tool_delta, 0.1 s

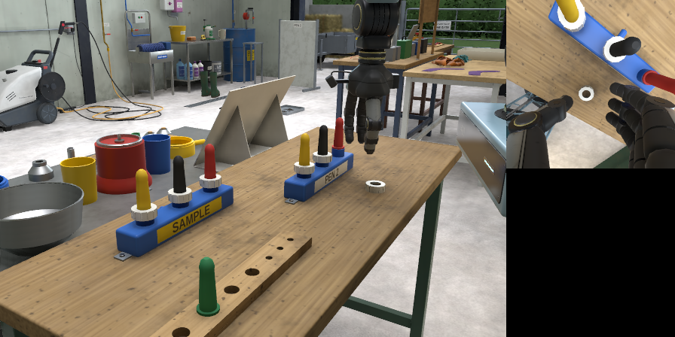R 268 299 1128, 0 100 0, 1 0 100, 63, tips 0 -44 176, 30 42 178, 0 42 178, -30 41 178. Base. Camera 425, 0 31 95, 100 0 0

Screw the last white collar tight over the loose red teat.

R482490526500500469499t500500499i500500500m500500500r500500500 B500500500
